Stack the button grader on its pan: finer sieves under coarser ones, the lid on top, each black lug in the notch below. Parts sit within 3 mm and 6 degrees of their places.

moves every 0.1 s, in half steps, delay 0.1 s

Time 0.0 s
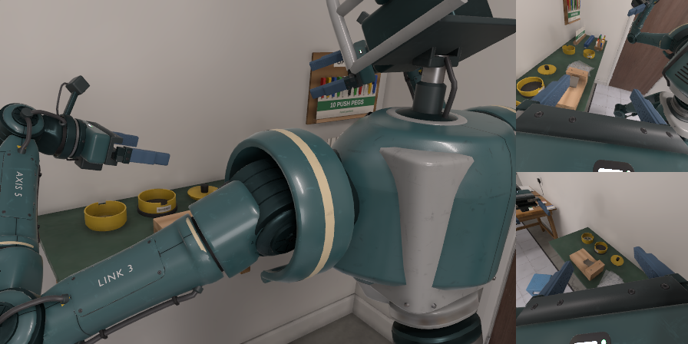C521 R531539494411540522507464593110e618579501 L454566438573530562564501423110e439592347

hold
R500494500 L500494500
R500482500e500482500 L500482500e500482500
R500464500e500464500 L500466500e500464500
R500450500e498452500 L500450500e500452500
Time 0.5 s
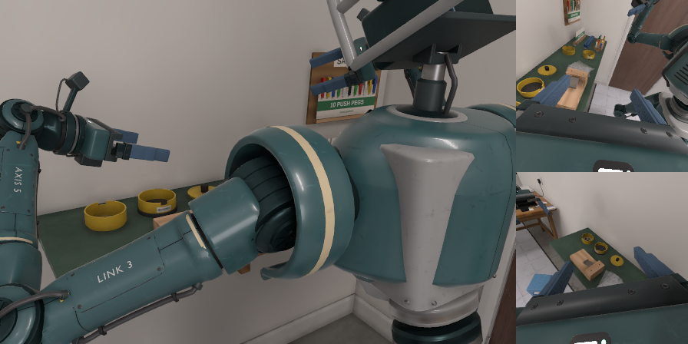C521 R531536494411540522507464593110e618577502 L454563438573530562564501423110e438590347

R500444500e496446502 L500444500e496450502
R500452500e498452502 L500450500e498454502
R500458500e500458500 L500458500e500458500
R500458500e500458500 L500458500e500458500
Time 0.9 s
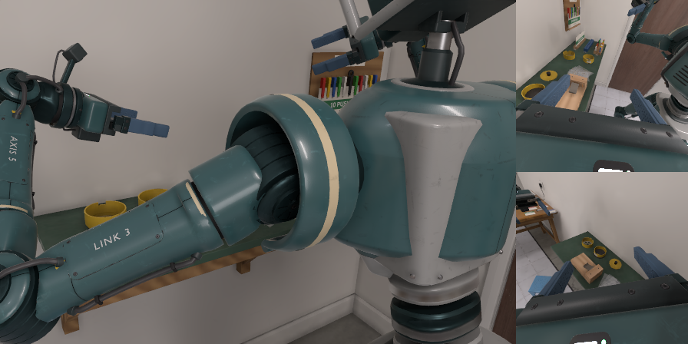C521 R531526494411540522507464593110e617567502 L454552438573530562564501423110e438580347

R500464500e502462498 L500464500e502460498
R500480500e508476495 L500478500e504472496
hold
hold
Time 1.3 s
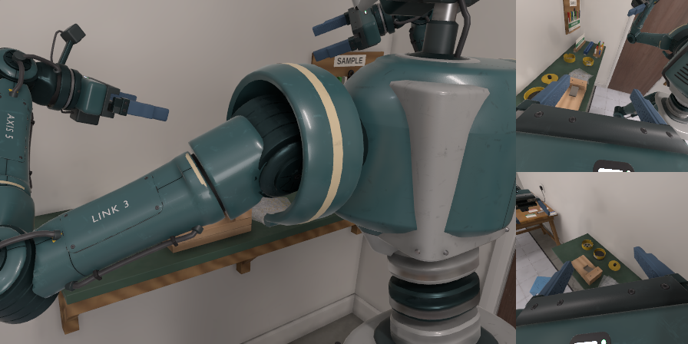C521 R531520494411540522507464593110e618560502 L454546438573530562564501423110e438572347

hold
hold
hold
R500498500 B502498499
B507494497
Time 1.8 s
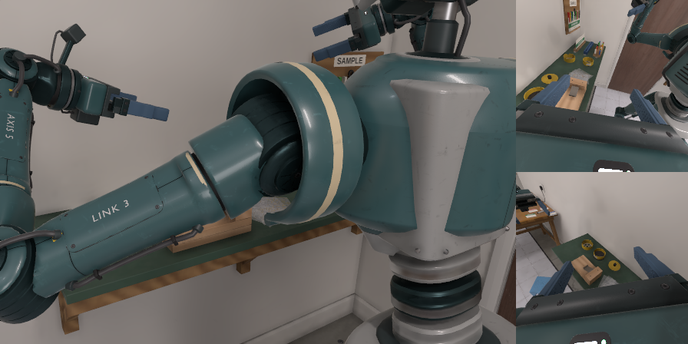C521 R531520494411540522507464593110e618560501 L454546438573530562564501423110e438572347

B514488494
B521482492
B527477489
B533472486
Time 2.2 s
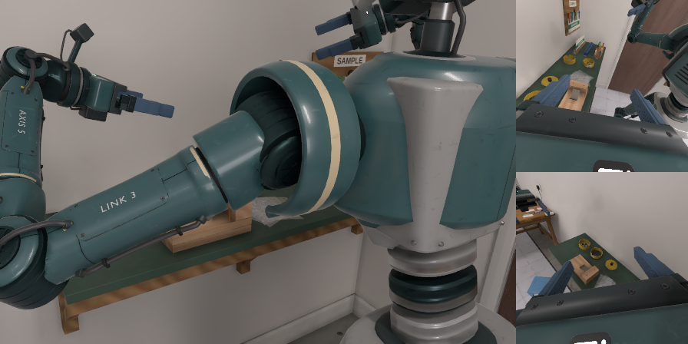C521 R534519500411540524508463593110e621559507 L456546446574529561563501422110e439572355

B538468484
B541465483
B543463483
L500500500 B544461482
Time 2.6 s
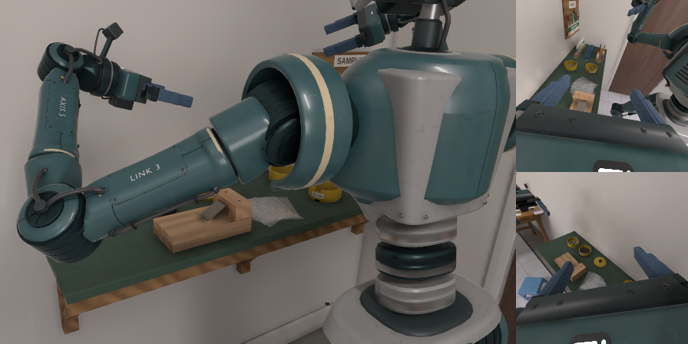C521 R542519521412540528513464592110e629559524 L462546470576530557560501420110e441572380

B544462482
B542463482
B540465483
B537468485
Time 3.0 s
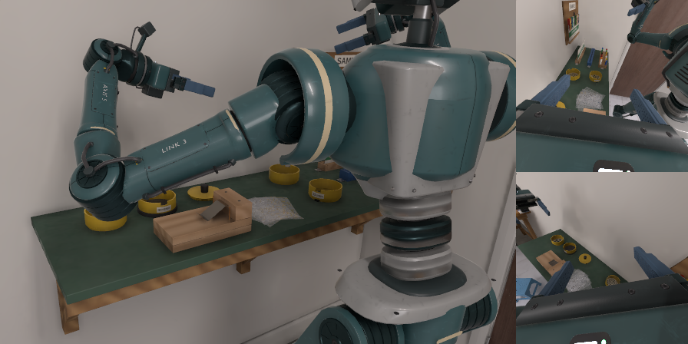C521 R553519546414540532517464592110e640559544 L470546499579530553555501417110e444572410

B532473487
B526478489
B520483491
B513488494
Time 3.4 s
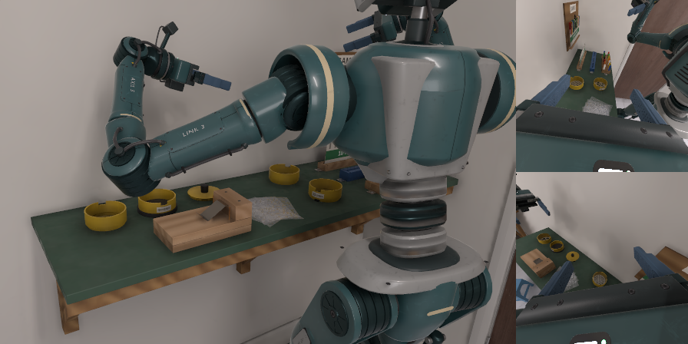C521 R562520564415540535521464591110e649559559 L478547521581530550552501415110e448572433

B506494497
hold
hold
hold
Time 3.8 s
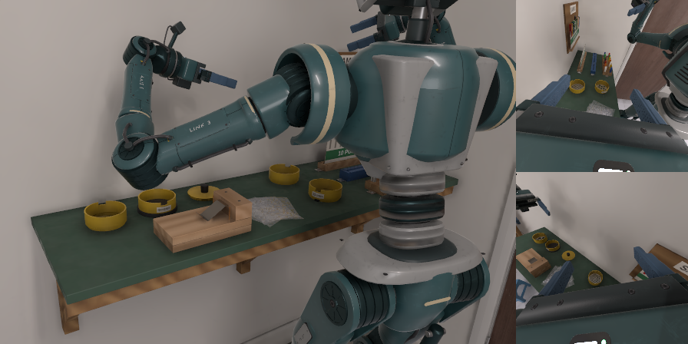C521 R565519569416540536522464591110e652559562 L480546526582530549551501414110e450572439

hold
hold
hold
L512496523498492502500
